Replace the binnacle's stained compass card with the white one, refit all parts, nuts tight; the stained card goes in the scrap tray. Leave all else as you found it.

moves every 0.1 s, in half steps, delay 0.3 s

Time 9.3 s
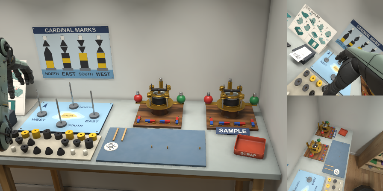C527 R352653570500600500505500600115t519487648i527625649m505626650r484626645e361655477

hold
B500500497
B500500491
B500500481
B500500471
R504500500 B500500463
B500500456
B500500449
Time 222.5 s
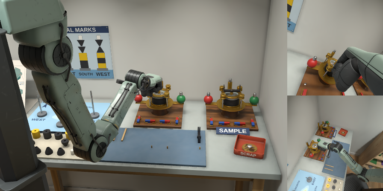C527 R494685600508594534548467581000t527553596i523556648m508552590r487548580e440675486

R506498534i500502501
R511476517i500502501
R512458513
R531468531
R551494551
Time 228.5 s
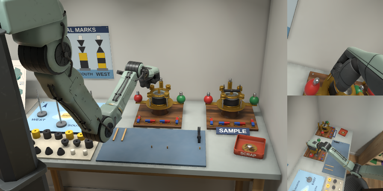C527 R495685627507594534547467582000t527553596i524552647m508552590r487548580e446666506

R537498482i499504501
R528500466
R516500457i500499500
R493500463i501496499
R476498474i501496499
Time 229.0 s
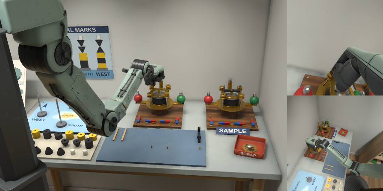C527 R502685628507594534547467582000t527553596i522563650m508552590r487548580e450664508

R480500486i501495498
hold
hold
Ri500501501
hold
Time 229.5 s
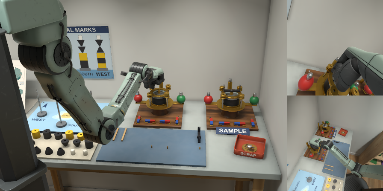C527 R500685620507594534547467582000t527553596i523557649m508552590r487548580e447668502

Ri499503501
Ri500501500
R500500500
Ri499502501
Ri499504501
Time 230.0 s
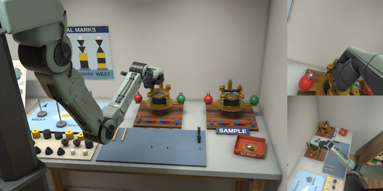C527 R500685620507594534547467582000t527553596i523558649m508552590r487548580e447668502

Ri499502501
Ri500501500
Ri499502501
R492500505i499500500
R474500512i500501500
R467500530i500498499
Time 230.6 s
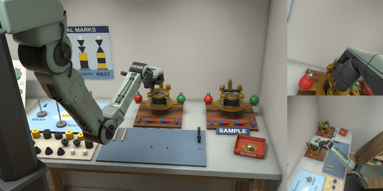C527 R500685620507594534547467582000t527553596i523558649m508552590r487548580e447668502

R477502549i500499499
R499502547i500501501
R527504530i499504502
R538502506
R538498489i499506502
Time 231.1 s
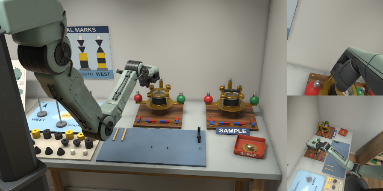C527 R495685628507594534547467582000t527553596i524552647m508552590r487548580e447666507

R532500471
R524502458
R506502455
R479500464i500497499
R464500482i500498499
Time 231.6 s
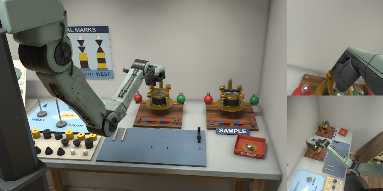C527 R504685626507594534547467582000t527553596i523561650m508552590r487548580e450665506

R460502504
R466502528
R480502548
R501500548i499502501
R529500532i499506502
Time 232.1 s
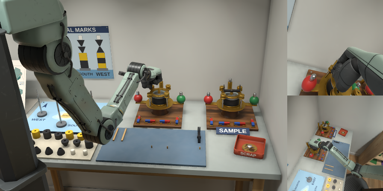C527 R496685623507594534547467582000t527552597i524554648m508552590r487548580e446668503

R541502509i499504501
R540500490i499505502
R532500471
R523500462i499500500
R504500461i500499500
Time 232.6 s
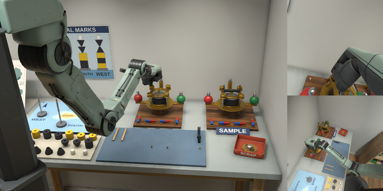C527 R501685629507594534547467582000t527553596i523561650m508552590r487548580e449664509

R480500467i500498499
R478490479i501497499
R491468490i501496499
R526462495
R566476490
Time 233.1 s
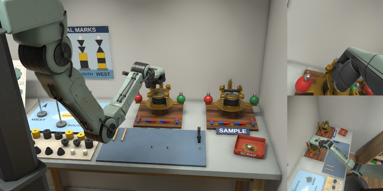C527 R501684620507594534547467582000t527553596i523558649m508552590r487548580e448668502

R589494484
R594502484
R571514486
R535530492
R511530500
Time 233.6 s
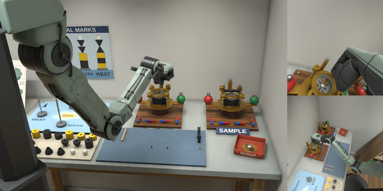C527 R518679617507594534547467582000t527553596i523558649m508552590r487548580e456664505

hold
R500502500
hold
hold
R477500511
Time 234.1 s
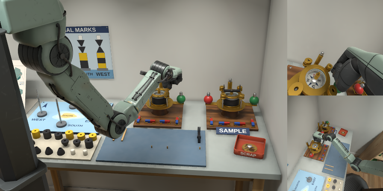C527 R522684616507594534547467582000t527553596i523558649m508552590r487548580e458664504

R457500522
R464500540
R485502552i499503501
R514502542i499506502
R537502520i499507502
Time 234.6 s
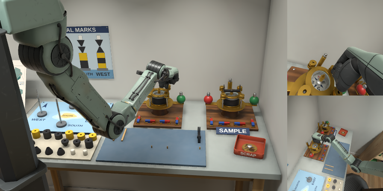C527 R517684619507594534547467582000t527553596i524554648m508552590r487548580e456664504

R541500498
R535498481i499504501
R528498466i499503501
R516500457i499500500
R491502460i500498499
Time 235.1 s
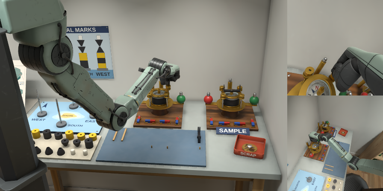C527 R521684626507594534547467582000t527553596i523560650m508552590r487548580e459660511

R472500472i500497499
R464500493i500499500
R462500516i500501500
R467500541i500499500
R483500556
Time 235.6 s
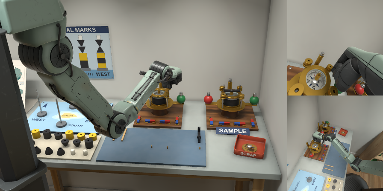C527 R521684617508594534548467581000t527553596i523559649m508552590r487548580e457664504

R511500545i499503501
R536502522i499505502
R541500498
R535500481
R528498466
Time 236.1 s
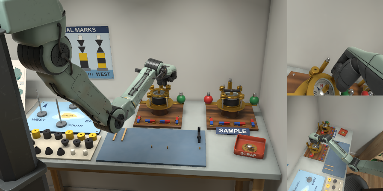C527 R517685626507594533547467582000t527553596i523555648m508552590r487548580e457661509

R515500459
R493500461i501495498
R472500472i501496499
R462500494i500498499
R462500516i500501500
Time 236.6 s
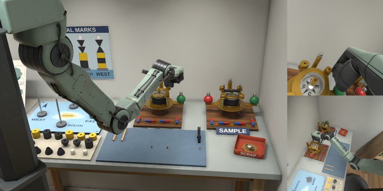C527 R524685619507594534547467582000t527553596i523558649m508552590r487548580e459662506

R473502539
R489500551
R515500540i499506502
R537500520i499503501
R541500498i499503501
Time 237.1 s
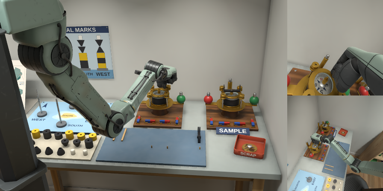C527 R516684623507594534547467582000t527551597i524554648m508552590r487548580e456662508

R537500482i499504501
R530500464
R519500456
R494500459
R472500472i500499500
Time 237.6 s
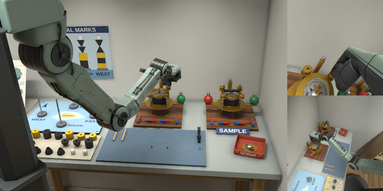C527 R524685624507594534547467582000t527553596i522562650m508552590r487548580e460660509

R462500494
R462502516i500501500
R473502539i500501500
R491502552
R516500542i499503501
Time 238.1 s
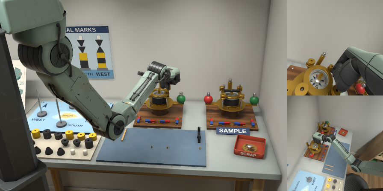C527 R518685618507594534547467582000t527553596i523556649m508552590r487548580e456664504

R537500520i499503501
R541500498i499504501
R537500482i499504501
R530498464i500502501
R519500454i500499500
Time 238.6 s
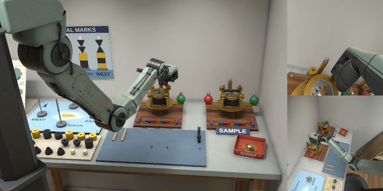C527 R519685627507594534547467582000t527552597i523557649m508552590r487548580e458660510

R494502459
R475500471i500497499
R480500486i500497499
hold
Ri500499500
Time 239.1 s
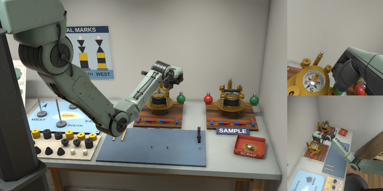C527 R522685617507594534547467582000t527553596i523560650m508552590r487548580e458664504

hold
hold
hold
hold
hold
